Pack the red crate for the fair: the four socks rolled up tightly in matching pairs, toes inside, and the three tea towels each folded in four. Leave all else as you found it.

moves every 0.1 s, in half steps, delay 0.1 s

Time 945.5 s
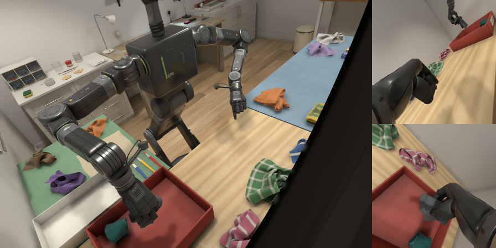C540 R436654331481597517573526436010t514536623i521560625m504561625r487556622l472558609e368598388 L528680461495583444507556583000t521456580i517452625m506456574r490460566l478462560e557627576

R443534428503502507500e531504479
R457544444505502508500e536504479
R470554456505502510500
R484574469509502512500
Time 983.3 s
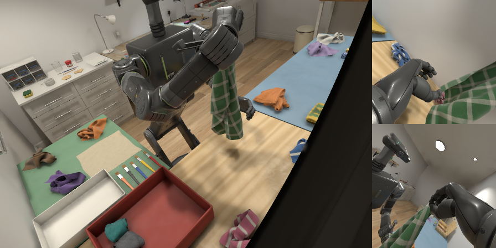C540 R513558412516564575513423563000t516546622i523558625m504557625r487551622l472554609e453595384 L529653434473493404404500527044t515483624i521424625m504423625r487422621l472421609e504672562

L487496460
L486498461
L486496461
L487496464e499510462
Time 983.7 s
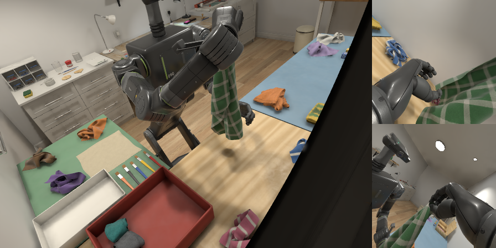C540 R513558412516564575513423563000t516546622i523558625m504557625r487551622l472554609e453595384 L527653426474492404404500526044t515483624i521424625m504423625r487422621l472421609e502676552

L486494468e502508466
L489496475e499504474
L491496483e500502481
hold
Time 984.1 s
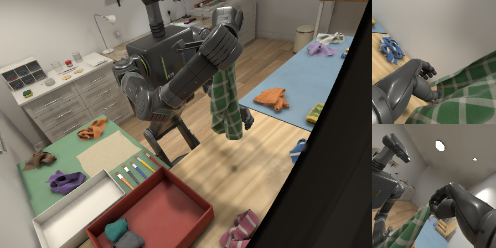C540 R513558412516564575513423563000t516546622i523558625m504557625r487551622l472554609e453595384 L524652418474493404404500526044t515483624i521424625m504423625r487422621l472421609e502677545

L498498499
hold
Lt500499500r500503500l500503500
Lt500493499i500503500m500501500
Lt500498500i500502500m500502500r500502500
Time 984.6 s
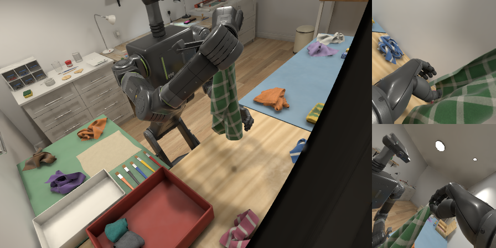C540 R513558412516564575513423563000t516546622i523558625m504557625r487551622l472554609e453595384 L524652417474493404404500526044t515483624i521424625m504423625r487423621l472421609e502677544

Lt500496500i500502500m500501500r500501500
Lt501489498i500506499m500504499
Lt500499500i500501500m499500500
Lt500495499i500504500m500502500r500503500l500503500
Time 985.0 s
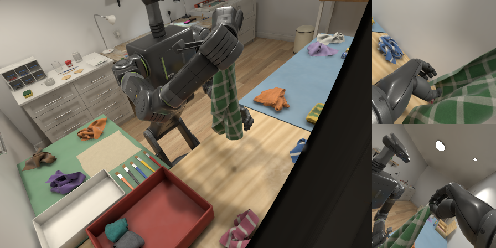C540 R513558412516564575513423563000t516546622i523558625m504557625r487551622l472554609e453595384 L524652417474493404404500526036t515477624i521427625m504425625r487425621l472423609e502677544

Lt499504502i500500501r500502500
Lt500500501i500501500m500500501r500503500
Lt501491498i500505499m500503500
Lt500499500i500503500m500504500r500504500l500503500
Lm500505500
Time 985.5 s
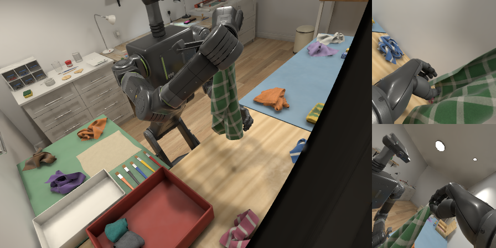C540 R513558412516564575513423563000t516546622i523558625m504557625r487551622l472554609e453595384 L524652417474493404404500526030t515474624i521430625m504426625r487428621l472426609e502677544

Lt499501501m500501500l500503500
Lt500491498i500504499m500502499
Lt500498500i500503500m500504500r500503500l500504500
Lt500498500i500502500m500502500
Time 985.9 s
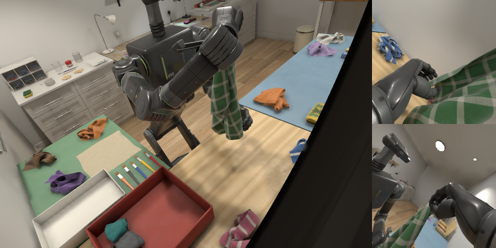C540 R513558412516564575513423563000t516546622i523558625m504557625r487551622l472554609e453595384 L524652417474493404404500526024t515471624i521433625m504430625r487431621l472429609e502677544

Lt501494498i500505499m500503500
Lt500502500i500501500m500502500
Lt500498500i500502500m500501500r500505500l500504500
Lt500493498i500504499m500503499
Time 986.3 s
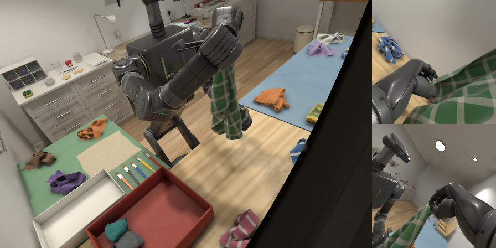C540 R513558412516564575513423563000t516546622i523558625m504557625r487551622l472554609e453595384 L524652417474493404404500526014t516465623i521438624m504434625r487434621l472433609e502677544

Lt502482494i500510497m500505498l500504500
Lt502482494i500510497r500503500l501503500
Lm500504499
Li499506498m500503500r500502500l500502500
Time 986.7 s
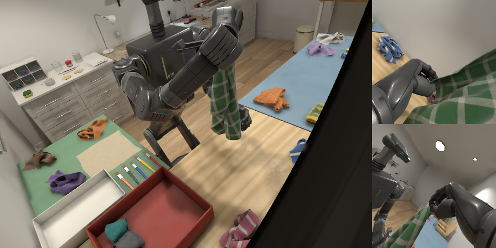C540 R513558412516564575513423563000t516546622i523558625m504557625r487551622l472554609e453595384 L524652417474493404404500526000t516456620i521443623m504439623r487439621l472437609e502677544

Lt501492497i499507498m500503500r500502500l500502500
Lt501492497i499508498m500503500r500502500l500502500
Lt501491497r500502500l500502500
Li500509497m500503499r500502500l500502500
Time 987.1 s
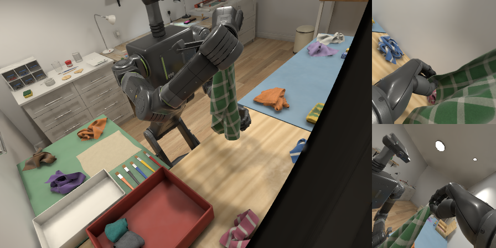C540 R513558412516564575513423563000t516546622i523558625m504557625r487551622l472554609e453595384 L524652417474493404404500526000t516454620i521442624m504441624r487442621l472440609e502677544

Lt502490496i500510497m500503499r500503500l500502500
Lt502489496m500504499l500502500
hold
Li499511496r500501500l500502500
Lt501488495m500504499r500501500
Li498512496
Lr500501500
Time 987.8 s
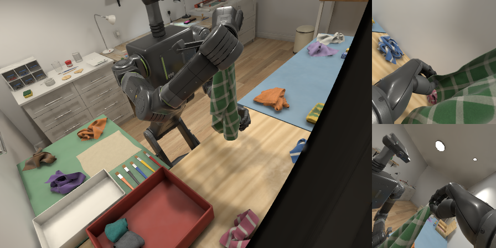C540 R513558412516564575513423563000t516546622i523558625m504557625r487551622l472554609e453595384 L524652417474493404404500526000t515454621i521442625m504442625r487446621l472444609e502677544

Lm501505498r500501500l500501500
Li500513495
L500498504t502487494r500501500
hold
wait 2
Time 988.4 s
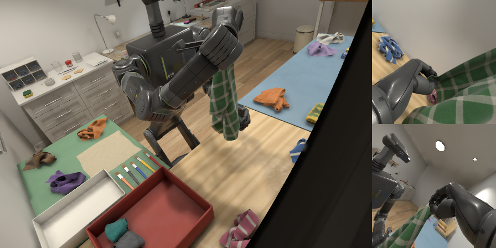C540 R513558412516564575513423563000t516546622i523558625m504557625r487551622l472554609e453595384 L524652417474493404404500526000t515454621i522443625m504443624r487447621l472445609e502677544

Li498511496
hold
Ll500501500
R499502502 L504498505502500497500m500505498
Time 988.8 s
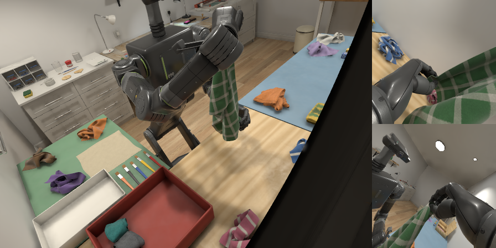C540 R513558412516564575513423563000t516546622i523558625m504557625r487551622l472554609e453595384 L524652418474493404404500526000t514454621i522443625m504443624r487447621l472445609e502677544

R497506498497500501500 L513498510504502493500r500501500
R495510492 L520498517506504490500
R493512491497502501500 L525498520506506487500
R492514490496502502500 L525496520507506485500i499512496
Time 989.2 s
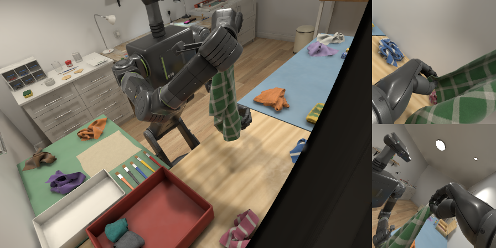C540 R512559411516565574514424564000t516546622i523558625m504557625r487551622l472554609e452595384 L526653419472497404404503528000t514454621i521444625m504443624r487448621l472446609e508676547

R492516490495502501500 L527496521509506485500
R493518489 L529494522510506483500
R493520489495500501500 L530494523510508483500
R491524488495502501500 L532492524511508481500t503487494e582454531
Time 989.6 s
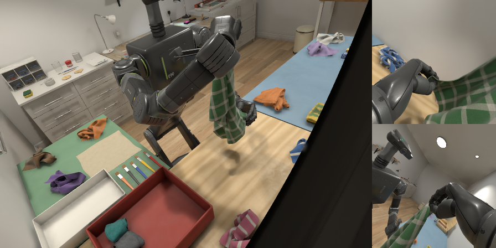C540 R511563408516567572515426566000t516546622i523558625m504557625r487551622l472554609e450597383 L532652423468506405406512533000t514454621i522444625m504443625r487448621l472446609e521671552

R491526488495502501500 L532492524511508481500e579450531
R491526488495502501500 L532490524512508479500e573446530
R493526489495502501500 L531490526512508479500e569442530
R491530488495502501500 L533490527512508479500
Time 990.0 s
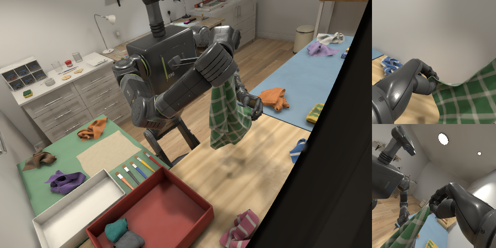C540 R510569405517570569517429568000t516546622i523558625m504557625r487551622l472554609e448599382 L539652428464519409411522539000t514454621i522444625m504443625r487448621l472446609e538661559

R491530488495500501500 L536490526513510478500
R491530488495500501500 L536488526513510478500
R492530486493502503500 L536488526513510478500
R492534486492502502500 L533488527514510476500
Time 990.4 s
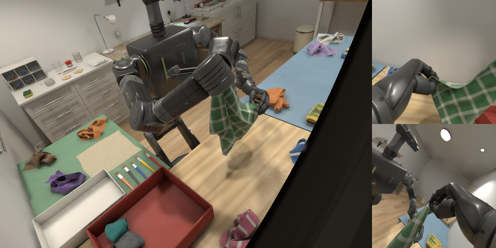C540 R509576402516573566518432571000t516546622i523558625m504557625r487551622l472554609e445602381 L547650434463533413418531548000t514454621i522444625m504443625r487448621l472446609e551647565

R491534488493502500500e483510494 L533486527514510476500
R491536488495502501500 L531484526514510476500
R494538487495502501500 L532484524514510476500
R496542488492502502500 L533482522514510476500
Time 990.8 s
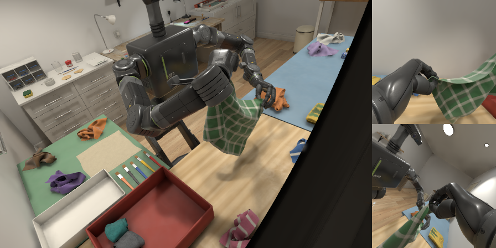C540 R507584399516576563520435574000t516546622i523558625m504557625r487551622l472554609e442605380 L554649440464549421428539557000t514454621i522444625m504443625r487448621l472446609e560631569

R496540491493502500500 L533482522514510476500
R496540491495502501500 L529480522514510476500
R498542492495502501500 L526480523514510476500
R498542492493502503500 L525480520514510476500
